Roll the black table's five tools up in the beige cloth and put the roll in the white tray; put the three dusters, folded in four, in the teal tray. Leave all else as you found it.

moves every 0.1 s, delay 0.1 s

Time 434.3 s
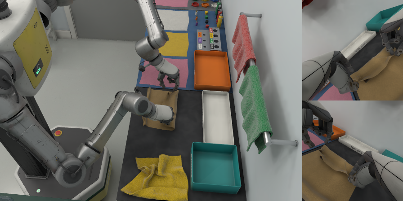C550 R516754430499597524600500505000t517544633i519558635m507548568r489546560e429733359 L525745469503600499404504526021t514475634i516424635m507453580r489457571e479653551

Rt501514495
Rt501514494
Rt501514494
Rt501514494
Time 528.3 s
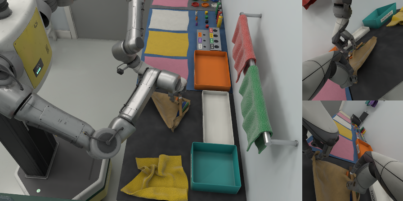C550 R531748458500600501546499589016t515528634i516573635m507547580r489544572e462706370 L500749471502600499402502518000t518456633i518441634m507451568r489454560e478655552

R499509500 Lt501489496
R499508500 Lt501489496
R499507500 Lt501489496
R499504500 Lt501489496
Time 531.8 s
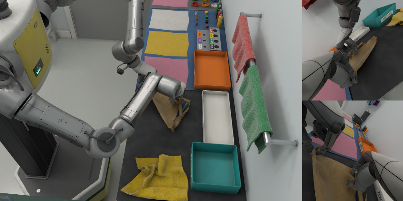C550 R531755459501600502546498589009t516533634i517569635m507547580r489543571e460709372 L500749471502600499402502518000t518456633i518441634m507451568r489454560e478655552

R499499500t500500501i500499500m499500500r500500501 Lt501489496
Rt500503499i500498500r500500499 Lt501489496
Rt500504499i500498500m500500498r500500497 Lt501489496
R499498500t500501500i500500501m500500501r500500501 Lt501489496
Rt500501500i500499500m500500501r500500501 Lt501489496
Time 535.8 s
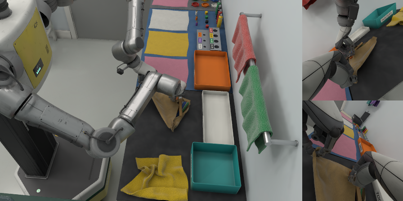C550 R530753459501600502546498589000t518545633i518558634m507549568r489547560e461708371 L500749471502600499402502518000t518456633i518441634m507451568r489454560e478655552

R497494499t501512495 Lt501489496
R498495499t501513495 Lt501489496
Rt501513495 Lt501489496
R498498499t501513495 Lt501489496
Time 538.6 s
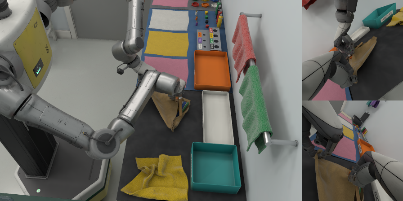C550 R529749459501600502547498588000t518545633i518557634m507549568r489547560e460708369 L500749471502600499402502518000t518456633i518441634m507451568r489454560e478655552

R489487495500504500500t501513495 Lt501489496
R488486494500505500500t501513495 Lt501489496
R488486494500505500500t501511496 Lt501489496
R487487494500505500500t499495502i499506502m500499506r500498505 Lt501489496
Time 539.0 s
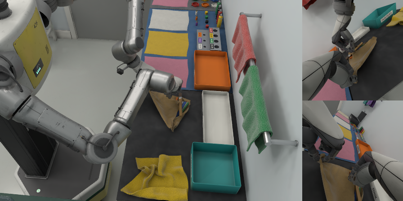C550 R524744457501600502553498585000t518546633i518557634m507549568r489547560e458709366 L500748471502600499402502518000t518456633i518441634m507451568r489454560e478655552

R486489494500505500500t500499502i500502502m499498513r500496511 Lt501489496
R484490493500505500500t500501501i500500502r500497510 Lt501489496
R483491492500505500500i500497500e495502490 Lt501489496
R482493491500505501500t500503499i500496499m500501501 L499500499t501489496
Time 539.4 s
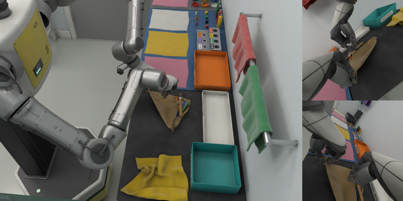C550 R518740454502600502559497581000t518545635i518559636m506546580r489543571e455711361 L500749471502600499402502518000t518456633i518441634m507451568r489454560e478655552

R483495492499505501500t501510497i501491497m500501498r500500499 Lt501489496
R490496495t501506498i501495498m500500496r500500497 Lt501489496
R496498498 Lt501489496
R499499499500500500500m500500497r500500497 Lt501489496
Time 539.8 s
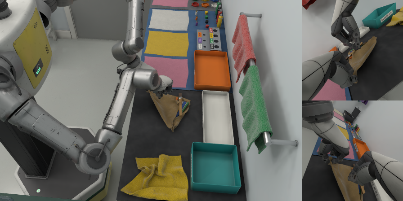C550 R514739451501600501563499578000t518546634i518558635m506547577r489543569e453712359 L500749471502600499402502518000t518456633i518441634m507451568r489454560e478655551

Rm501500497r500501497 L499499500t501489496
R499499500t501504499i501496499 Lt501489496
R499499500t501503499i501497499 Lt501489496
R500500500500499500500t500497500i500502500m500500501r500500502 Lt501489496
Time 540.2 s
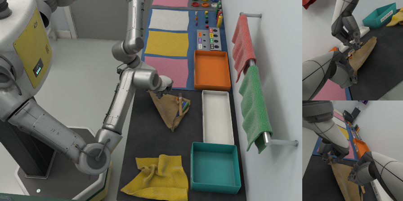C550 R514739452501600501563498578000t518546634i518559636m507547574r489544566e453712359 L500749471502600499402502518000t518456633i518441634m507451568r489454560e478655552

R503502500500498500500t498488500i499509500m499500505r500499504 Lt501489496
R507504501500497500500t497485500i498512500m499500506r500499505 Lt501489496
R510505503500495500500m500499503 Lt501489496
R512506503500494500500m500500502r500500502 Lt501489496
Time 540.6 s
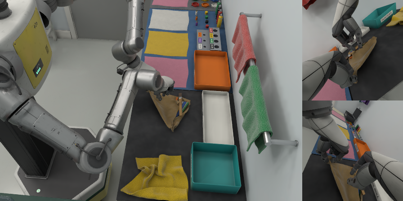C550 R517740452501600501559499581009t516533634i517569635m507547580r489543571e455711360 L500749471502600499402502518000t518456633i518441634m507451568r489454560e478655552

R512508503501493500500 Lt501489496
R512509503501494499500 Lt501489496
R512508503500495499500t500498500i500502500 Lt501489496
R510508502500497500500t500496500i500504500 Lt501489496
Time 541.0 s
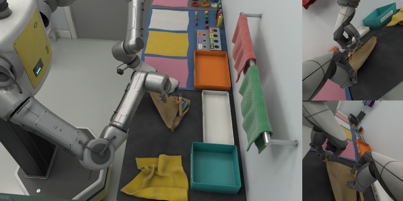C550 R522744454501600501552498585012t515530634i516571636m507547580r489543571e457709361 L500749471502600499402502518000t518456633i518441634m507451568r489454560e478655552

R507509502 Lt501489496
R507509501 Lt501489496
R506509500 Lt501489496
R505509501 Lt501489496
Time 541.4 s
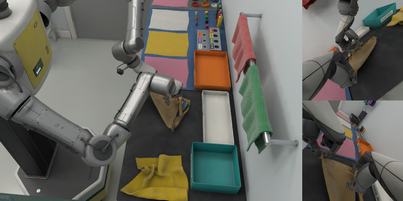C550 R526749454500600501551499586018t515527634i517575636m507547581r489543571e458709364 L500749471502600499402502518000t518456633i518441634m507451568r489454560e478655552

R504509501 Lt501489496
R503507500 Lt501489496
R501506499 Lt501489496
R499506500 Lt501489496
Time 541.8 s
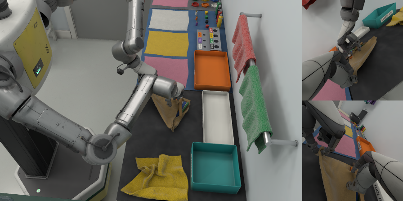C550 R528752455500600501551499586018t515527634i517575636m507547581r489543571e458710366 L500749471502600499402502518000t518456633i518441634m507451568r489454560e478655552

R499506500 Lt501489496
R499505499 Lt501489496
R499504499 Lt501489496
Lt501489496
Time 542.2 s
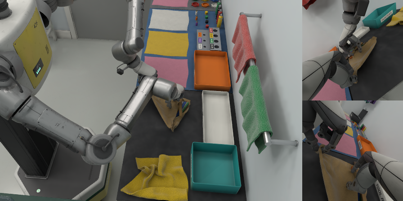C550 R528755455500600501551499586018t515527634i517575636m507547581r489543571e458711366 L500749471502600499402502518000t518456633i518441634m507451568r489454560e478655552

R499500500 Lt501489496
Lt501489496
Lt501489496
Lt501489496
Lt501489496
Rt500502500i499498500 Lt501489496
Lt501489496
Rt501503500i500497500 Lt501489496
Rt500504499i500496499m500500499 Lt501489496
R499499499501499499500t500501500i500498500m500501500 Lt501489496
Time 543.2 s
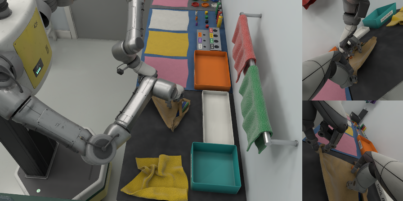C550 R528755455501600501551498586013t515530634i516572636m507547580r489543571e457711367 L500749471502600499402502518000t518456633i518441634m507451568r489454560e478655552

Rt500503500i500497500 Lt501489496
Rt500503499i501496499m500500499r500500499 Lt501489496
Rt500499500i500499500m500499500r500500501 Lt501489496
Rt500502500i500497500r500500501 Lt501489496
Rt500502501i500498501m500500501r500500501 Lt501489496
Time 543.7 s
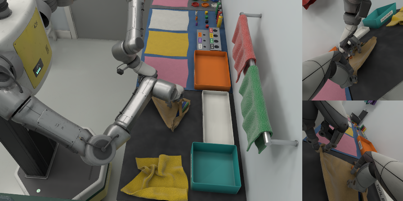C550 R528755455501600502550497587010t515532634i517569635m507547580r489543571e457711366 L500749471502600499402502518000t518456633i518441634m507451568r489454560e478655552

R499499499501500499500i500495500 Lt501489496
Rt500504500i500496500r500500499 Lt501489496
Rt500502499i500497499 Lt501489496
Rt501506498i501494498m500500497r500500497 Lt501489496
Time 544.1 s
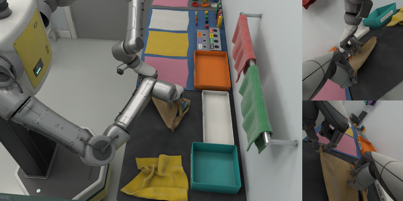C550 R528755455502600503550496587004t516535634i517564636m507547580r489543572e457711366 L500749471502600499402502518000t518456633i518441634m507451568r489454560e478655552

Rt500501500i500499500m499500500r500500501 Lt501489496
Ri500499500m499500500r500500501 Lt501489496
Rt499502500i500498500m500500498r500500498 Lt501489496
Rt500504499i501496499m501500496 Lt501489496
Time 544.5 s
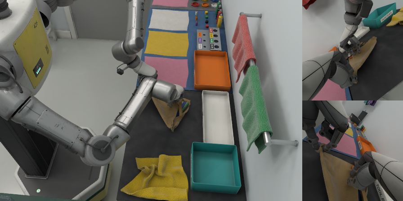C550 R528755455502600503550496587001t516537634i517561635m506547579r489543571e457711366 L500749471502600499402502518000t518456633i518441634m507451568r489454560e478655552

Rt499497501i499506501m500500501r500500501 Lt501489496
Rt499493501i499509501r500500502 Lt501489496
Rt499493501m500500502 Lt501489496
R499498500501500500500m500500501 Lt501489496
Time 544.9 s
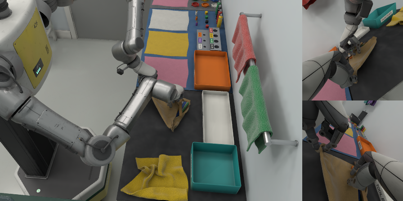C550 R528755455502600503550496587005t516534634i517566635m506547580r489543571e457711366 L500749471502600499402502518000t518456633i518441634m507451568r489454560e478655552

R499497500 Lt501489496
R498497499 Lt501489496
R498498499501500499500t500498500i500502500 Lt501489496
Rt499495500i499506500 Lt501489496
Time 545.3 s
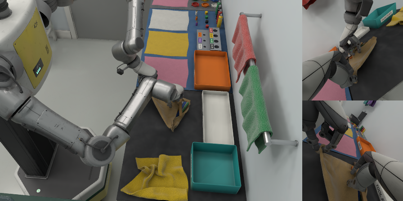C550 R528754455503600504550495587009t516532634i517568635m507547580r489543571e456712365 L500749471502600499402502518000t518456633i518441634m507451568r489454560e478655552

Rt499494500i499507500 Lt501489496
Lt501489496
Lt501489496
Lt501489496
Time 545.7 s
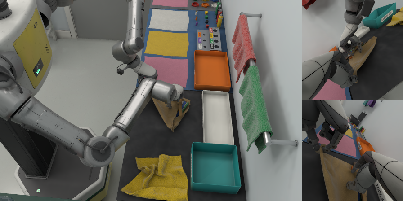C550 R528755455503600505550495587018t515527634i516575635m507547580r489543571e456712365 L500749471502600499402502518000t518456633i518441634m507451568r489454560e478655552

R499500500 Lt501489496
R499501500 Lt501489496
R499502500 Lt501489496
R499502499 Lt501489496
R499501499 Lt501489496
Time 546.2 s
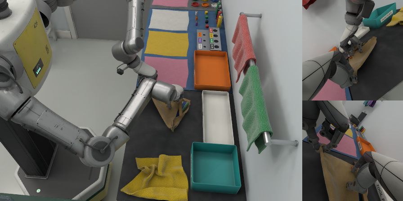C550 R528756455503600505550495587018t515527634i516575635m507547580r489543571e456712365 L500749471502600499402502518000t518456633i518441634m507451568r489454560e478655552

Lt501489496
R499500500 Lt501489496
Lt501489496
Lt501489496
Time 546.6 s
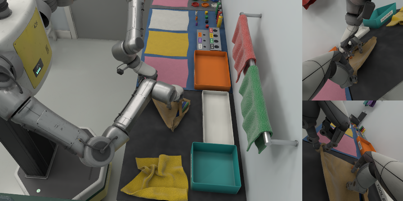C550 R528756455503600505550495587018t515527634i516575635m507547580r489543571e456712365 L500749471502600499402502518000t518456633i518441634m507451568r489454560e478655552

Lt501489496
Lt501489496
Rt500501500i500499500 Lt501489496
Lt501489496
Rt500503500i500497500 Lt501489496
Rt500505499i500496499m500500499 Lt501489496
Rt500501500i500499500m500500499 Lt501489496
Rt500502500i500498500 Lt501489496
Rt500503500i500497500 Lt501489496
R499499499501500500500t500506499i500495499m500500497r500500497 Lt501489496
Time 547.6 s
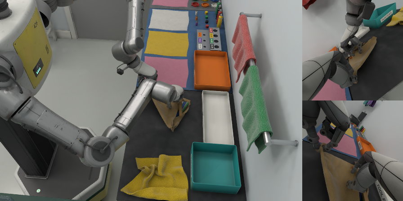C550 R528756455503600505550495587013t515530634i517572635m507547579r489543571e456712365 L500749471502600499402502518000t518456633i518441634m507451568r489454560e478655552

Rt500501500i500499500m500500501r500500501 Lt501489496
R499499499501500499500t500502500i500497500r500500501 Lt501489496
Rt500502500i500498500m500500501r500500501 Lt501489496
Rt500499500i500501500m500500501r500500501 Lt501489496
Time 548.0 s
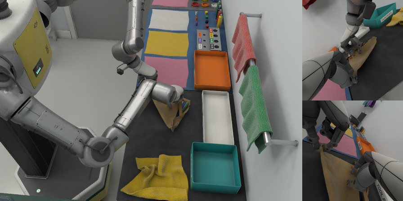C550 R528756455503600506550493586008t516533634i517568635m507547580r489543571e455713365 L500749471502600499402502518000t518456633i518441634m507451568r489454560e478655552

Rt500502500i500499500 Lt501489496
R499499500501500500500t500503500i500497500 Lt501489496
Ri500497500 Lt501489496
R499499499i500496500 Lt501489496
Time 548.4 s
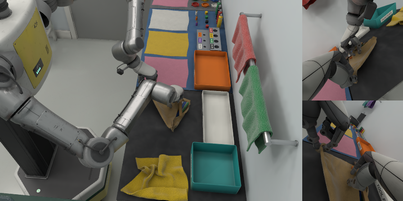C550 R528756455503600507550492586003t516537634i517565635m507547580r489543572e455713365 L500749471502600499402502518000t518456633i518441634m507451568r489454560e478655552

Rt500503499i500498499m500500499r500500499 Lt501489496
Rt500499500i500501500m500501500 Lt501489496
Ri500501500 Lt501489496
Rt500499501i500500501 Lt501489496
R499498500t500498500i500501500 Lt501489496
R499497500499499500500t499497500i499503500 Lt501489496
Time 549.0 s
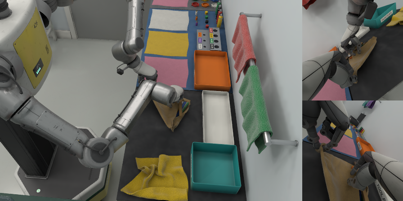C550 R528756455503600507550492586003t516537634i517564635m507548580r489543571e455713365 L500749471502600499402502518000t518456633i518441634m507451568r489454560e478655552

R500495499499497500500t499496500i499504500 Lt501489496
R500495499498495501500 Lt501489496
R500494499498494501500m500499500 Lt501489496
R501494499498494501500t500497500i500503500 Lt501489496
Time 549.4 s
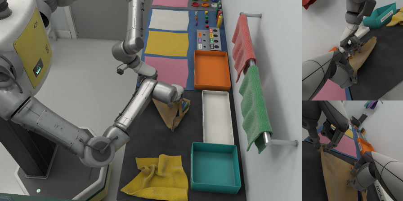C550 R528755455502600505545495589008t516533634i516568635m507548580r489543571e458710365 L500749471502600499402502518000t518456633i518441634m507451568r489454560e478655552

R501495499499494501500t499494500i500506500 Lt501489496
R502496499500493500500t499494500i500507500 Lt501489496
R502498498500493500500 Lt501489496
R502498498500493500500 Lt501489496
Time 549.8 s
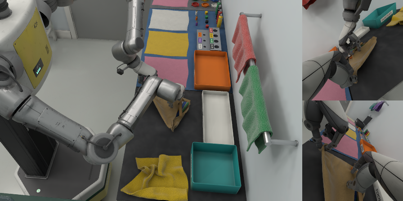C550 R529753454502600504536496593016t515528634i517574635m507547581r489543571e461706365 L500749471502600499402502518000t518456633i518441634m507451568r489454560e478655552

R502499498500494500500t500499500 Lt501489496
R501500498500495500500 Lt501489496
R500501498500497500500 Lt501489496
R500501499 Lt501489496
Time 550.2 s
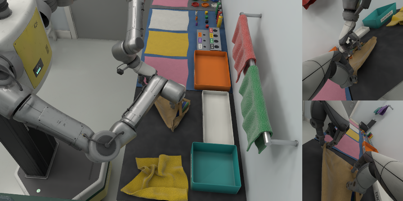C550 R530753453501600504529496596018t515526634i517575635m507547580r489543571e462704366 L500749471502600499402502518000t518456633i518441634m507451568r489454560e478655552

R499502499500499500500 Lt501489496
R499502500 Lt501489496
R499502500 Lt501489496
R499502500 Lt501489496
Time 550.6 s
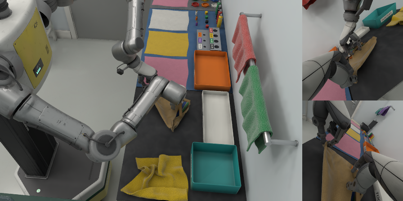C550 R530755453501600503527496596018t515526634i517575635m507547580r489543571e462704366 L500749471502600499402502518000t518456633i518441634m507451568r489454560e478655552

Lt501489496
Lt501489496
Lt501489496
Lt501489496
Lt501489496
Lt501489496
Rt500501500i499498500 Lt501489496
Rt500505499i500497499m500500499 Lt501489496
Rt500507499i500495499m500500497r500500497 Lt501489496
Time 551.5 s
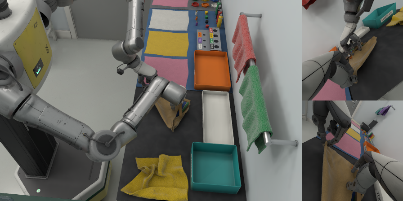C550 R530755453501600503527496596016t515528634i516574635m507547580r489543571e462705366 L500749471502600499402502518000t518456633i518441634m507451568r489454560e478655552

Rm500500496 Lt501489496
Rr500500497 Lt501489496
Rt500502500i501498500m500500497r500500497 Lt501489496
R499500499501500500500i500498500m500500497r500500497 Lt501489496
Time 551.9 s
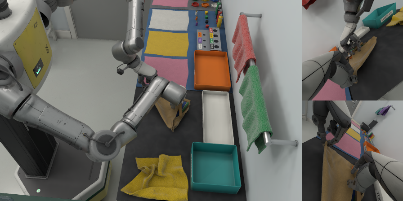C550 R530755453501600503528496596009t516533633i517570634m507547576r489543568e462705366 L500749471502600499402502518000t518456633i518441634m507451568r489454560e478655552

Rt500502500i500498500m500500497r500501497 Lt501489496
Rt500497501i499504501m500500504r500500504 Lt501489496
Rt500501501i499501501m500500506r500500506 Lt501489496
R499498500501500499500t500502501i499499501 Lt501489496
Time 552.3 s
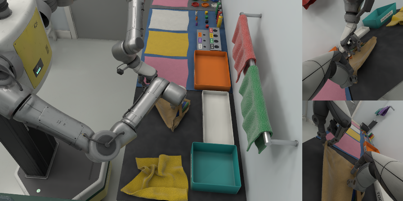C550 R530756453501600504528496596010t516533634i516571635m507546578r489543569e462705366 L500749471502600499402502518000t518456633i518441634m507451568r489454560e478655552

Ri500496500 Lt501489496
R498499499t501504500i501495500 Lt501489496
R498499499501500500500t500501500 Lt501489496
Rt501505499i501496499m500500499r500500499 Lt501489496
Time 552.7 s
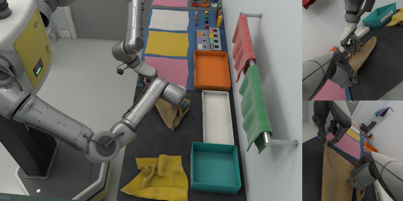C550 R530755453502600506528494596003t516537634i517566635m507547580r489544571e461705365 L500749471502600499402502518000t518456633i518441634m507451568r489454560e478655552

Rt501506498i501495498m500500497r500500497 Lt501489496
Rt500501500i500498500m499500501r500500501 Lt501489496
Rt500501500i500499500m499500501r500500501 Lt501489496
Rt500502500i500498500m500500498r500500499 Lt501489496
Rt500498501i500501501m500500501r500500501 Lt501489496
